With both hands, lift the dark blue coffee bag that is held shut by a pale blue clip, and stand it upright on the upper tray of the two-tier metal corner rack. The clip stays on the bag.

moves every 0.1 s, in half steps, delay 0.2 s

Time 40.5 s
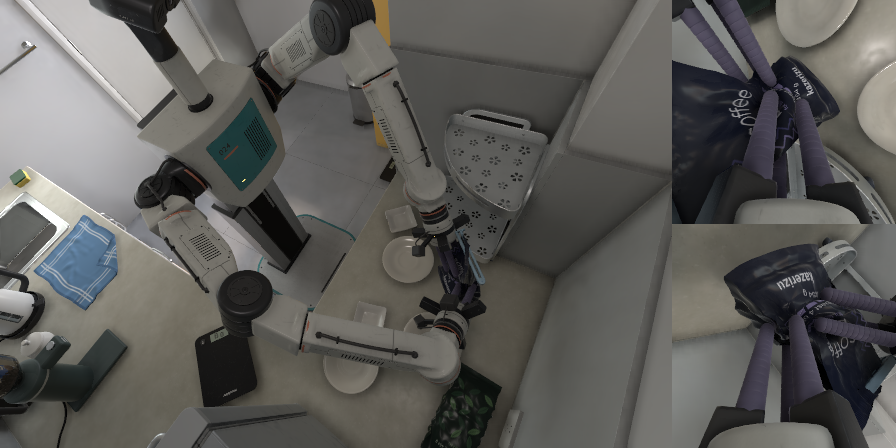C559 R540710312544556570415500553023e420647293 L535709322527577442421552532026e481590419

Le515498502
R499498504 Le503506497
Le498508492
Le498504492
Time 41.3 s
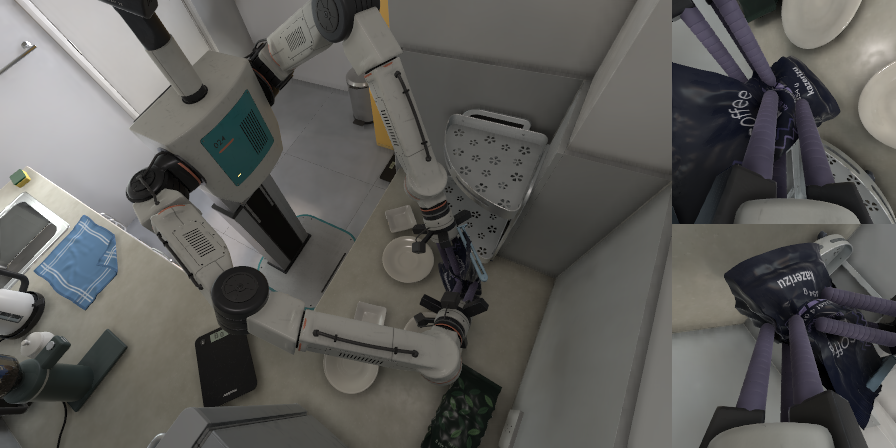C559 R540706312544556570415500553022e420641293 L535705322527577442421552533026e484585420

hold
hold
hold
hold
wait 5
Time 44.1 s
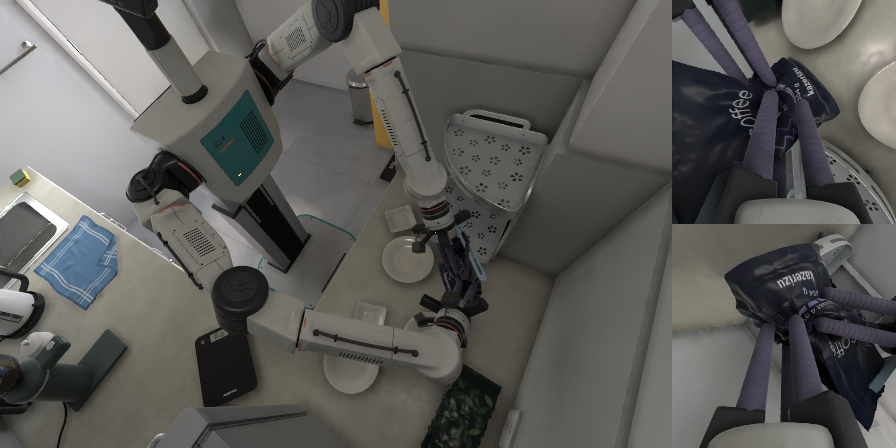C559 R540706312544556570415500553022e420641293 L535705322527577442421552533026e484585420

hold
hold
hold
hold
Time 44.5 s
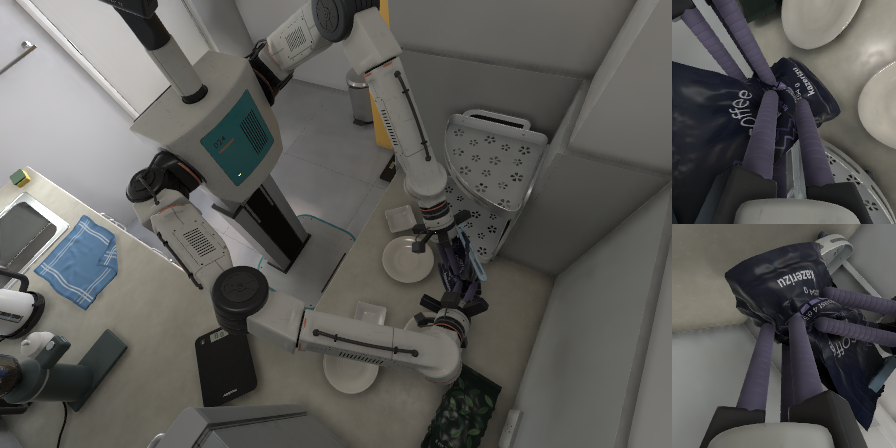C559 R540706312544556570416500554022e420641293 L535705322527577442421552533026e484585420

hold
hold
hold
hold
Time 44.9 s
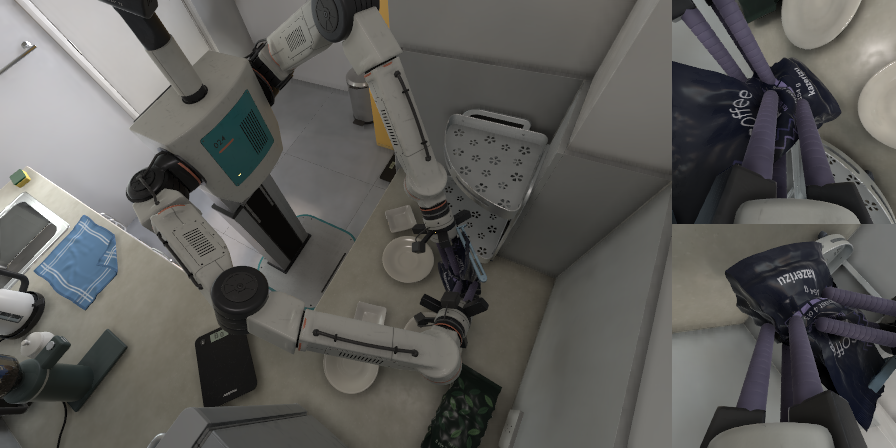C559 R540706312544556570416500554022e420641293 L535705322527577442421552533026e484585420

hold
hold
hold
hold
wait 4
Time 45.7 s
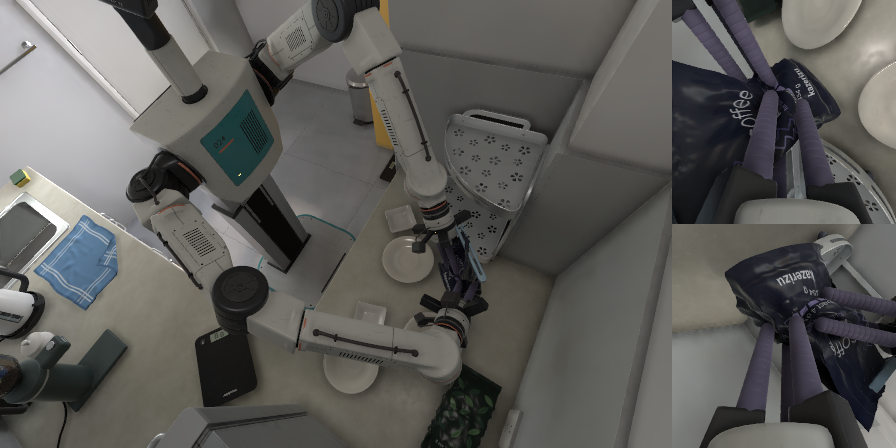C559 R540706312544556570415500553022e420641293 L535705322527577442421552533025e484585420

hold
hold
hold
hold
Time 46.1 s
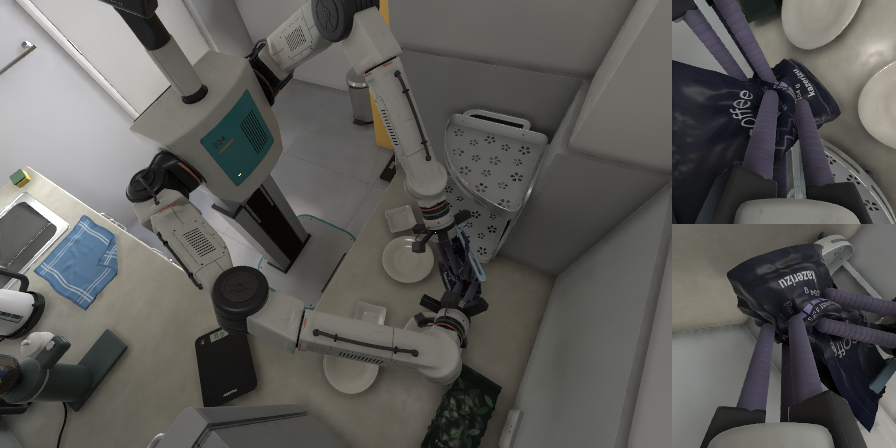C559 R540706312544556570415500553022e420641293 L535704322527577442421552533025e484585420

hold
hold
L499498503497500499504
hold
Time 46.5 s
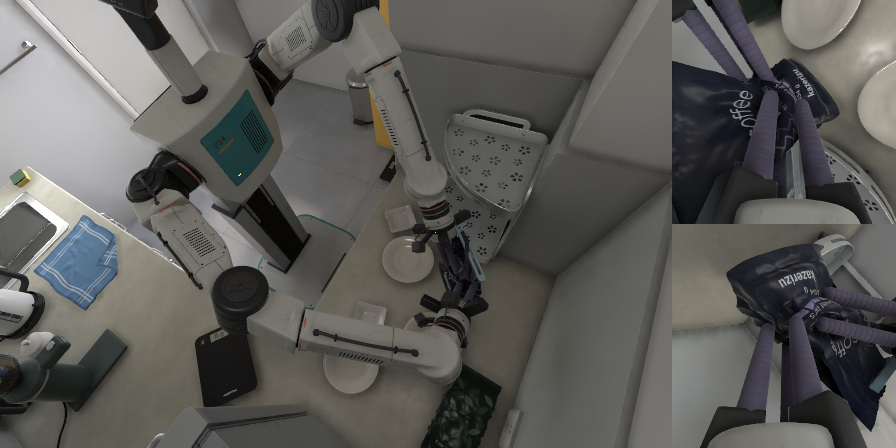C559 R540706312544556570415500553022e420641293 L535704322527577442421552533025e484585420

hold
L499496503500500500490
hold
hold
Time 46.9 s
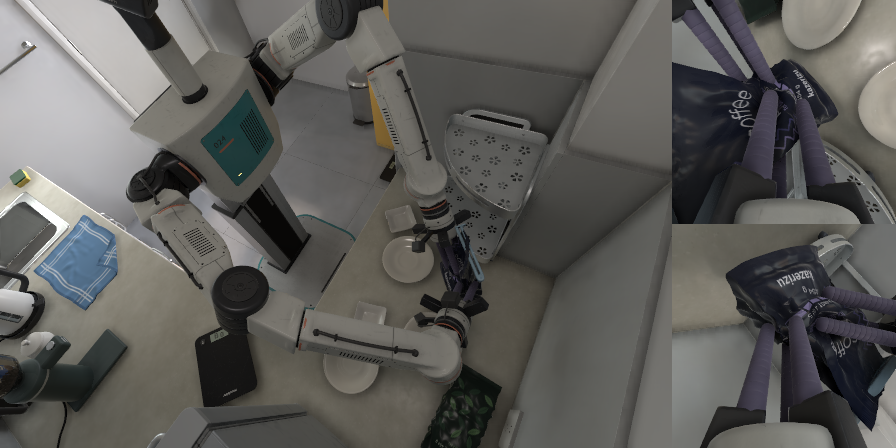C559 R541706312544556570415500553022e420641293 L535705323527577441421552533026e485585422

L499498503498500501494
hold
hold
hold
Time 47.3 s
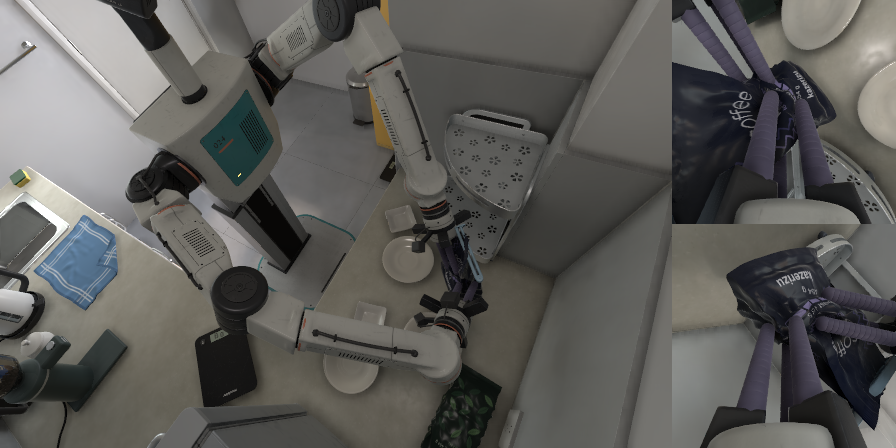C559 R540706312544556570415500553022e420641293 L535705322526577442421552533024e484585421

L497496503
hold
L497498503499500498490
hold
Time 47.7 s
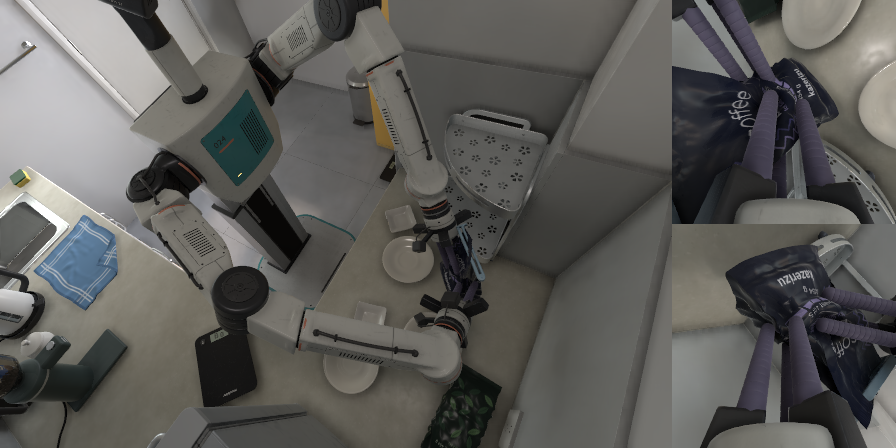C559 R540706312544556570415500553022e420641293 L535704323526577441421552533026e485585421

L499498503500500500494
L499496503
hold
hold
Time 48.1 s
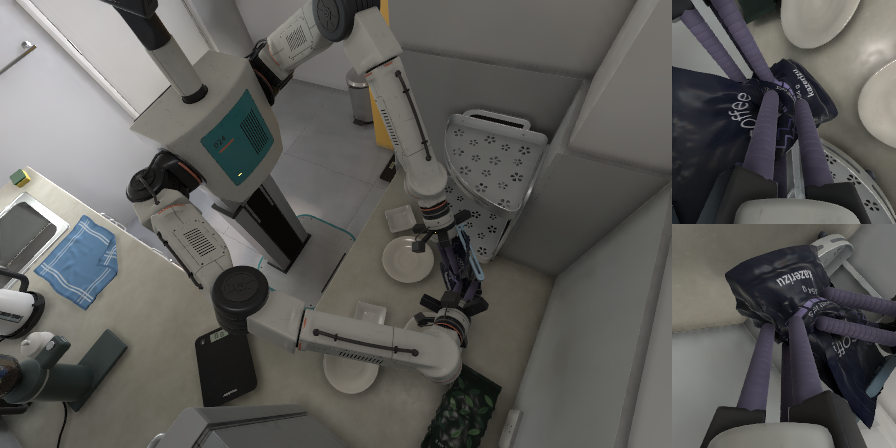C559 R541706312544556570415500553022e420641293 L535705322527577442422552533024e484585421

hold
hold
hold
hold
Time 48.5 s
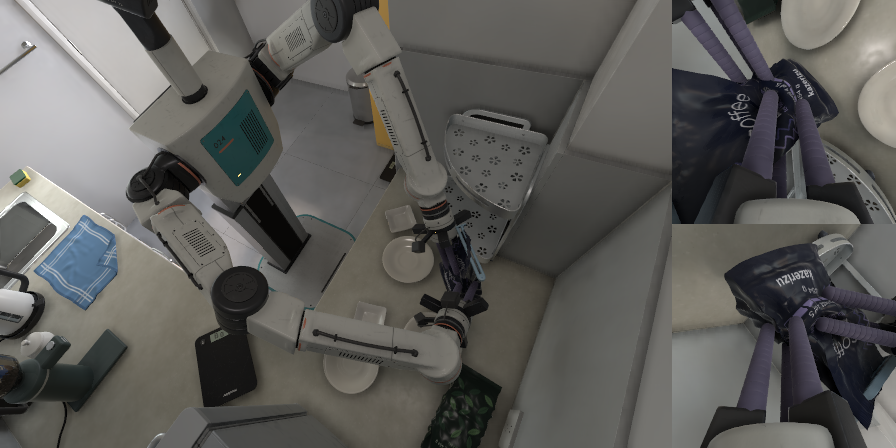C559 R541706312545556570416500554022e420641293 L535705322526577442421552533026e483585420

hold
hold
hold
hold
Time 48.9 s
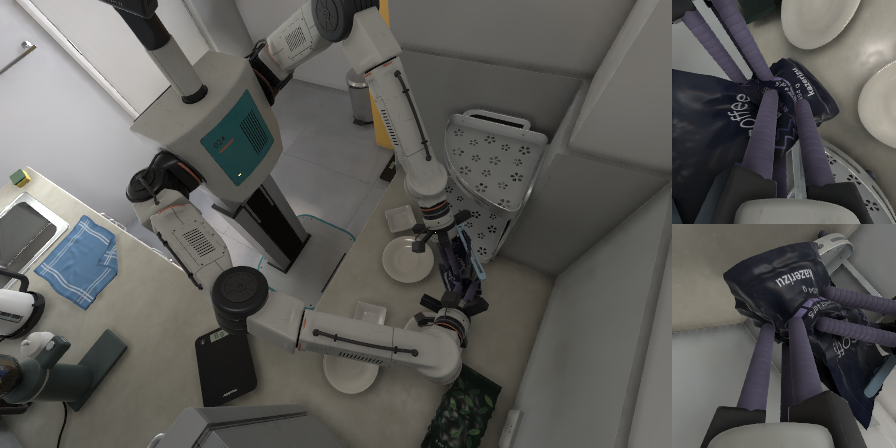C559 R541706312545556570416500554022e420641293 L535704322526577442421552533026e484585420

hold
hold
hold
hold
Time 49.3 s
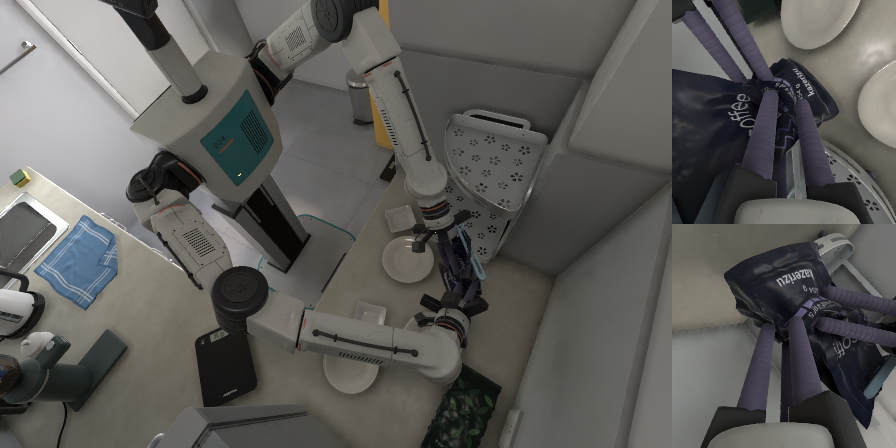C559 R541706312545556570416500554022e420641293 L535704322526577442421552533026e483585420

hold
hold
hold
R487480498 L490484501
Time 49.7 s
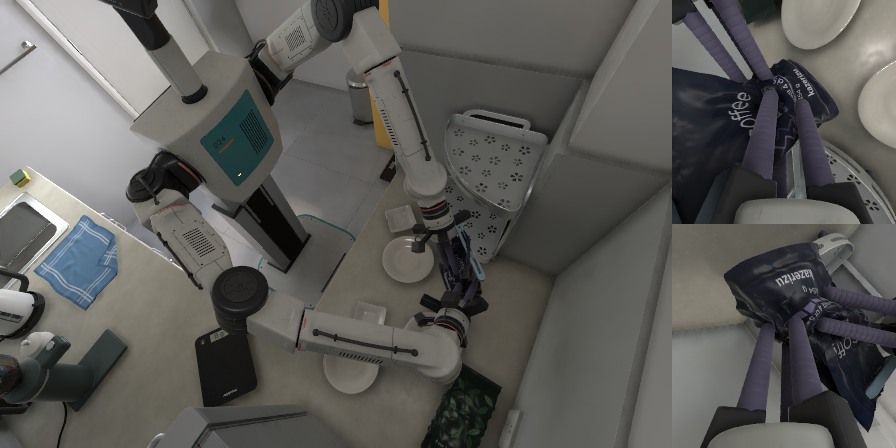C559 R541706312545556570416500554022e420641293 L535704322527577442421552533026e483585420

R475460495500500500500 L479464498
R460434494500502500500 L465436496499504498500
R450414495501504502500 L457418497499506498500
R452400500501506502500 L459406504500506500500
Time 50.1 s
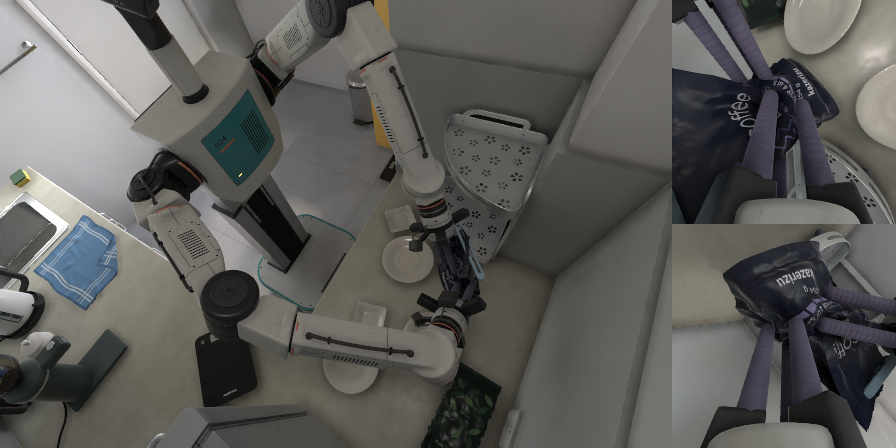C559 R538701311546556569416501555022e417638290 L532699321526577441421552533026e481581420

R459396509501506502500 L464402511500508500500
R471396520503506501500 L478400522500506500500
R480398529503508501500 L489402533500506500500
R492400540501508502500 L501404542
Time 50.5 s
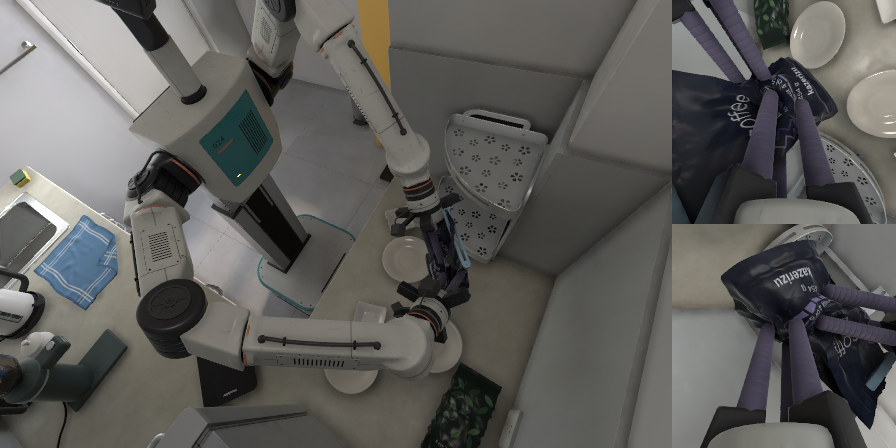C559 R528680311550556566420501560022e403622282 L523679322524576440424553537026e462567418

R498398547501508502500 L507404548e458466532
R507404555503508501500 L516408558e468470537
R517410562502506499500 L529414564501496502500e470476532
R530420568502506499500 L539424570503492501500e475480527
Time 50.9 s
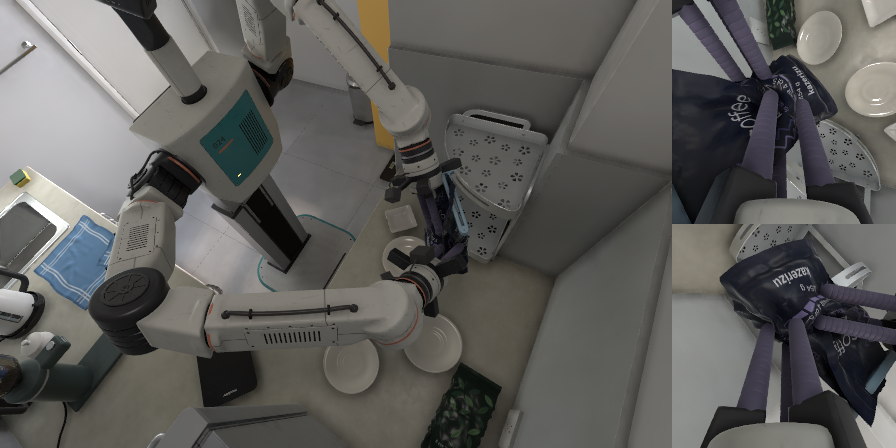C559 R527658319554556562424500566022e396607282 L523658330522576439424553538026e449557425

R538432574 L547434575502488499500e483484524
R548442579 L556446579500484500500e487490519
R555454581 L561456581500478500500e493494513
R561466581502496499500 L568470583500474500500e502498506
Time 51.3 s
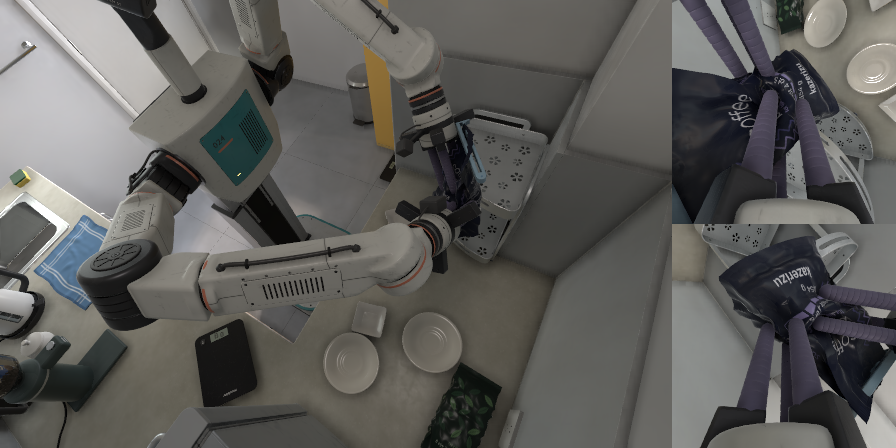C559 R535642334556557560427500568021e400597289 L532642345525576441422552534026e442551434

R566478582502492499500 L573484584500472500500
R568498577501488497500 L575500579499468498500
R568512571501486497500 L573514573501466497500
R559524559502486499500 L563528560502468499500
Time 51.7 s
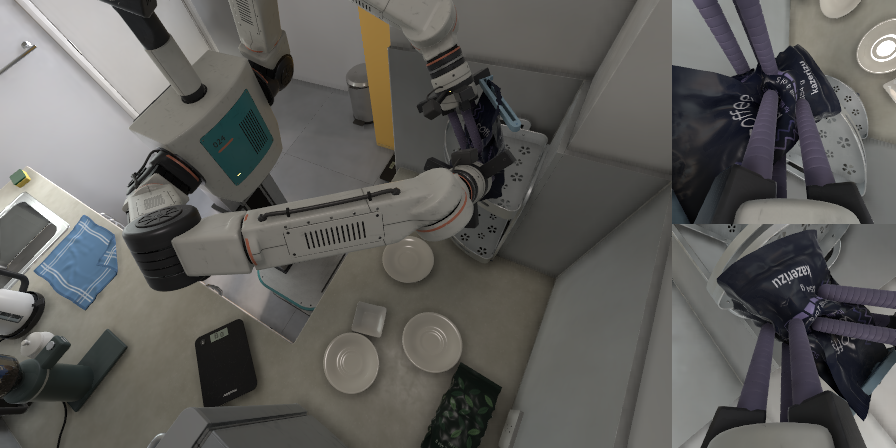C559 R550637352553557562424500565021e415595301 L546636363535576446417552520026e441550438

R544532547502486499500 L550536547501474497500
R524534528503488497500 L531536532501480497500
R504528513504492499500 L512532517501486497500
R492516502502496499500 L502518506
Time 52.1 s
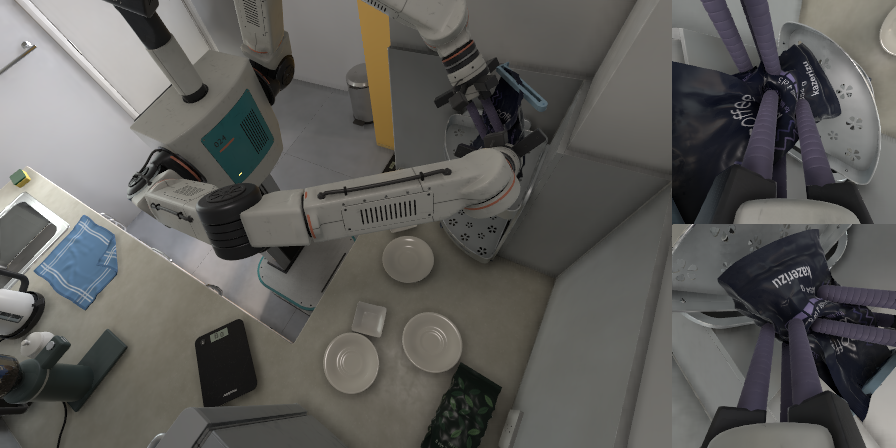C559 R563643364547557568418500557021e432605316 L558643374544577453415552505026e445551436

L499504503499494498500
hold
hold
hold
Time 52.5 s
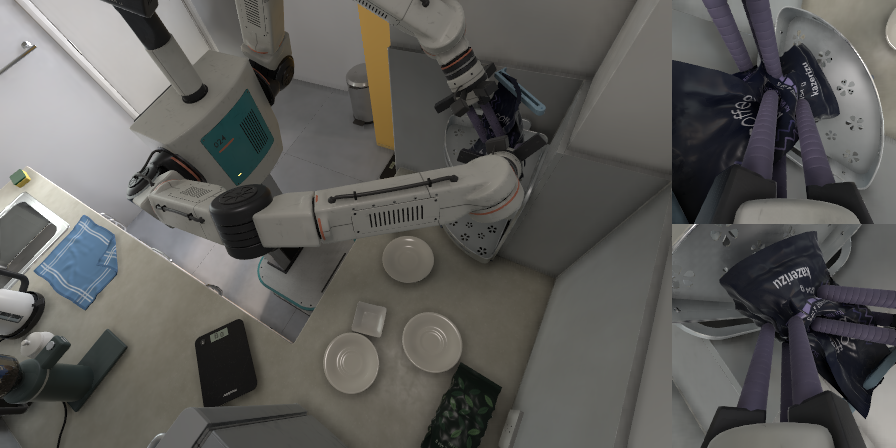C559 R563647365545556569416500555021e435609318 L559646375546576454415552503026e447552436

hold
hold
hold
hold
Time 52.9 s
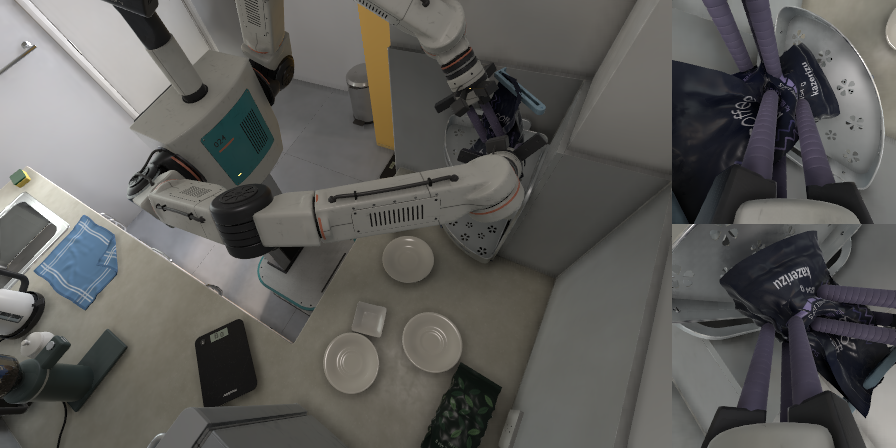C559 R564647365545556569416500555021e435609318 L559646376545577454415552503026e447552436

hold
hold
hold
hold
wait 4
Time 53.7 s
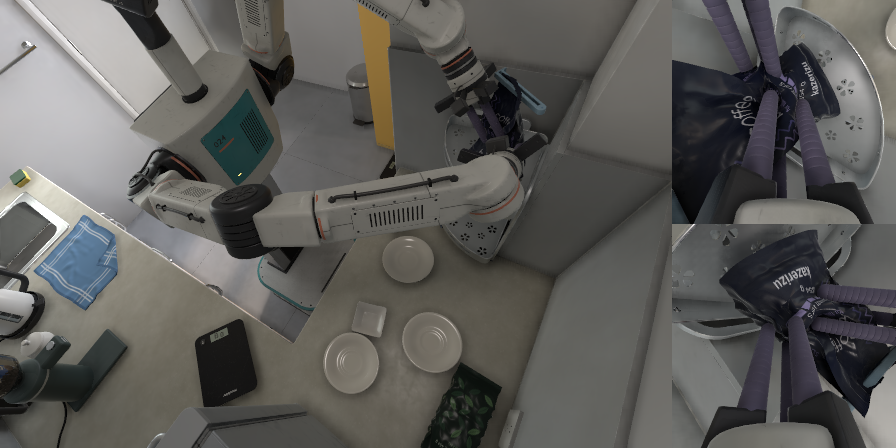C559 R564647365545556569416500555021e435609318 L559646376545577454415552503026e447552436

hold
hold
hold
hold
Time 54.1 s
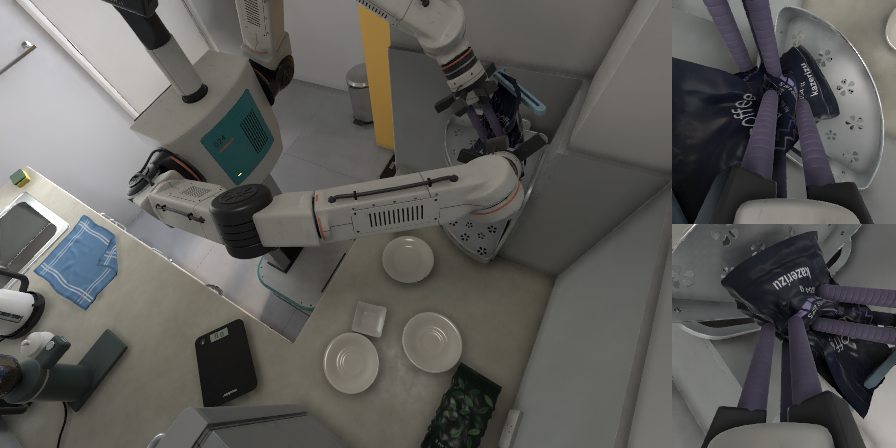C559 R564647365545556569416500555021e435609318 L559646376545577454415552503026e447552436

R492498501
hold
hold
hold
